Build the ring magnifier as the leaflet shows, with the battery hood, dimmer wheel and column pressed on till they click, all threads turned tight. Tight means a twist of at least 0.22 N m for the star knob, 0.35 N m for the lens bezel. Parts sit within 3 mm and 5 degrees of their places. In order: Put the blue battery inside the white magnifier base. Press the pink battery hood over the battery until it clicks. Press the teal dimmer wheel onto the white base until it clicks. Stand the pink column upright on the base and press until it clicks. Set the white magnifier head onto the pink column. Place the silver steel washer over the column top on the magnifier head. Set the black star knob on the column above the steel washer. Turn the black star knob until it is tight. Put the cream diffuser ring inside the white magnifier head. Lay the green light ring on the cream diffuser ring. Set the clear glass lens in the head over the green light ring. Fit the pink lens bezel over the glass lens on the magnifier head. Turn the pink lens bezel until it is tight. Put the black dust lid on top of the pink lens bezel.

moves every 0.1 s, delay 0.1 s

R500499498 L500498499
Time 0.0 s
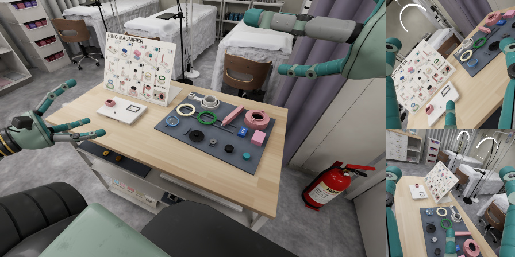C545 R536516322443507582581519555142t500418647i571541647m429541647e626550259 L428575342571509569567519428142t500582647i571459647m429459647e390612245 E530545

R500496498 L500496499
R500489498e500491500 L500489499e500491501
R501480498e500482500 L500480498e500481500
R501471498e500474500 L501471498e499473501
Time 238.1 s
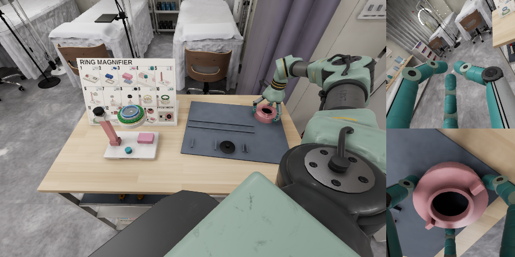C548 R591646407500600500599500489100t500442647i550528647m449528647e595558343 L372574201459510591590519539012t500514647i512493646m487493646e453602125 E460549

hold
R499494498
R500489498
R500481499
R499474499501499500500
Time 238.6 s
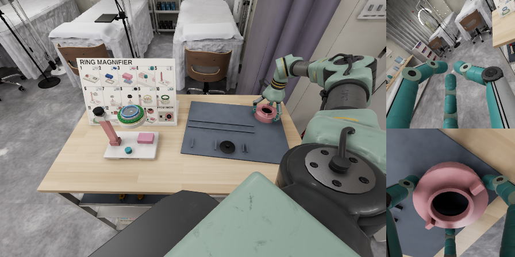C548 R591643407500600500599500489100t500442647i550528647m449528647e596557342 L372573201459510591590519539012t500514647i512493646m487493646e453602125 E460549

R491460496503495501500
R481450491507490503500
R470446487512486506500
R462450484518484508500
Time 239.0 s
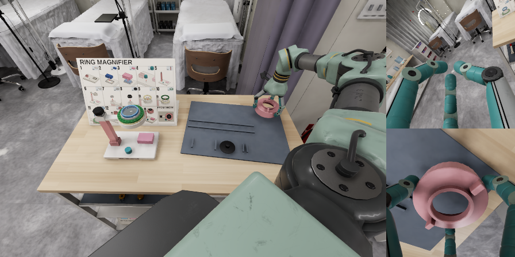C548 R586629405497600507600503498100t500442647i550528647m449528647e604552334 L372573201459510591590519539012t500514647i512493646m487493646e453602125 E460549

R456457482522482510500e535499458
R453463481525480512500e533505457
R451467481526479513500e529508458
R449470480527478513500e523510464 L500499499
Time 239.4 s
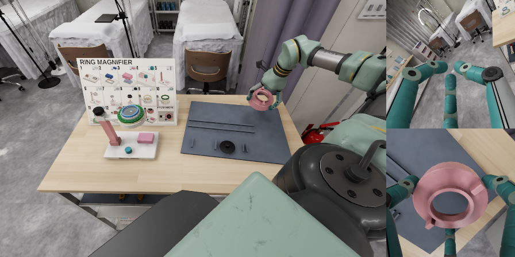C548 R572617401483595528597511519100t500442647i550528647m449528647e615553321 L372573201459510591590518539012t500514647i512493646m487493646e453602125 E460549

R446472480526476512500e518511469
R442474479524474509500
R436473478520472505500
R431473477516470500500
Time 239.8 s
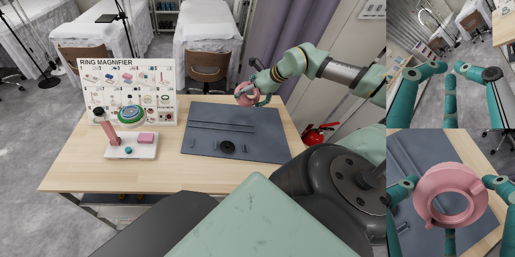C548 R553608395462580547586512549100t500442647i550528647m449528647e620556314 L372574201459510591590519539012t500514647i512493646m487493646e453602126 E460549

R428474477512468496500
R426476477510467493500
R425478477509467492500
R425479476509466492500
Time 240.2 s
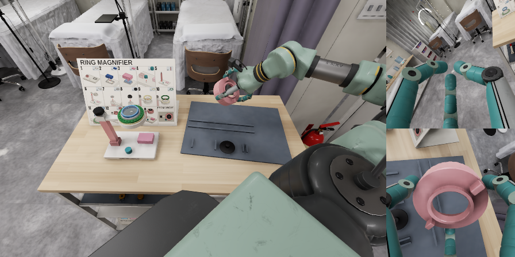C548 R529599388449576541563499578100t500442647i550528647m449528647e614553323 L372574201459510591590519539012t500514647i512493646m487493646e453603125 E460549

R425480476509466492500
R425481476508467492500i483491499m518489499
R426483477505468488500e444484550
R428485478502470484500e430477553
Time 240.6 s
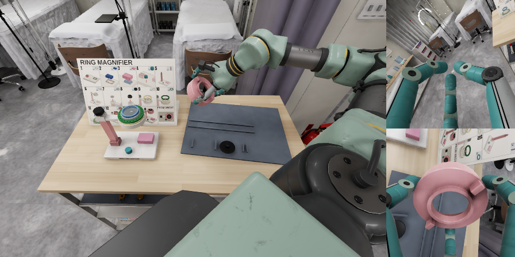C548 R503593380443578528528486595100t500442647i550528647m449528647e599549339 L372574201459510591590518539012t500514647i512493646m487493646e453603125 E460549

R432485479500472479500e417469551
R435487480498474475500e407464545
R437488480498476473500e399461536
R437490480497477471500e391458525
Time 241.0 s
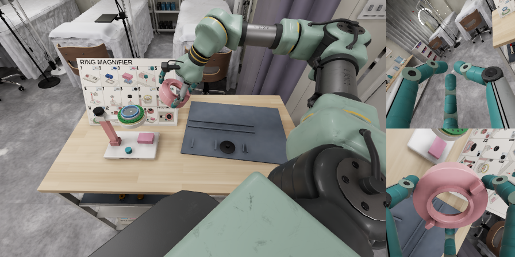C548 R481590373458590510491485598100t500442647i550528647m449528647e570538355 L372573201459510591590518539012t500514647i512493646m487493646e453602125 E460549

R435492479498478471500
R433494478498479472500
R436498478499482478500
R444503480500485484500
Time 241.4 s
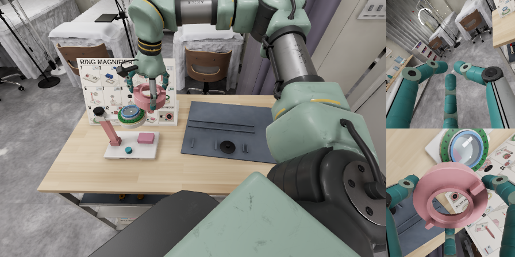C548 R460588366489599500463495593100t500442647i550528647m449528647e532525358 L373574201459510591590518539012t500514647i512493646m487493646e454602125 E460549

R462511486501490491500
R479516492501494496500
R493514497
R499507500i484490499m519490499
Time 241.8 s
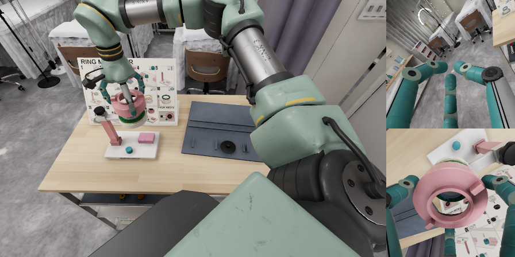C548 R448592362501600500452500588100t500442647i550528647m449528647e518526355 L373574201459510591590518539012t500514647i512493646m487493646e455602125 E460549

hold
hold
hold
hold
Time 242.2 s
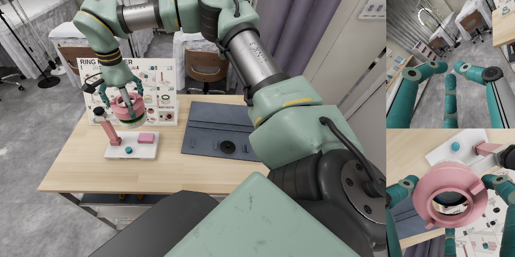C548 R447593362500600500452500588099t500442647i550527647m449528647e517526355 L373574201459510591590518539012t500514647i512493646m487493646e454602125 E460549

hold
R503499500
hold
R503499500
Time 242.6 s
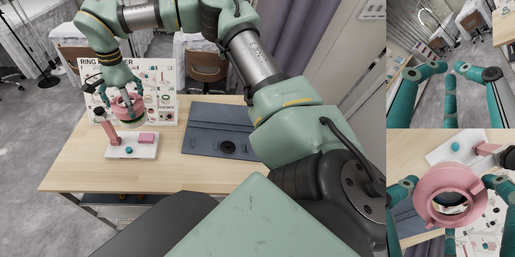C548 R447593362500600500452500588099t500442647i550527647m449528647e517526355 L373574201459510591590518539012t500514647i512493646m487493646e454602125 E460549

hold
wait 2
R501499500499500500500
R501500499i483491499m517489499
R501502498499500499500
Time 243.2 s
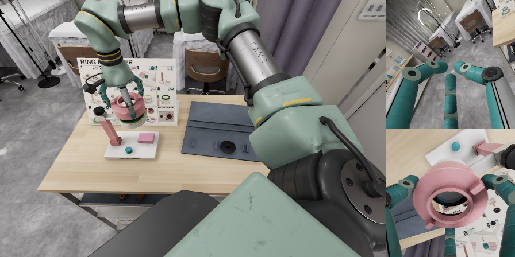C548 R447593362500600500452500588099t500442647i550527647m449528647e517527355 L373574201459510591590518539012t500514647i512493646m487493646e454602125 E460549

R501502498
R502503499
R502503500
R502505500
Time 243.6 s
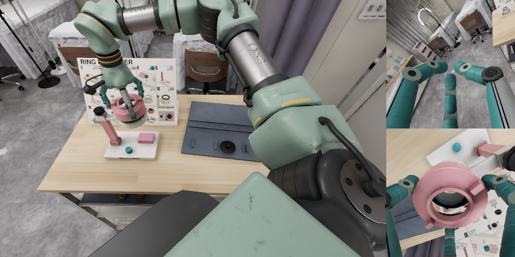C548 R447595361501600499452501588099t500442647i550527647m449528647e517527355 L373574201459510591590518539012t500514647i512493646m487493646e454602125 E460549

R502505500
R502505500
R501505500
R501505499
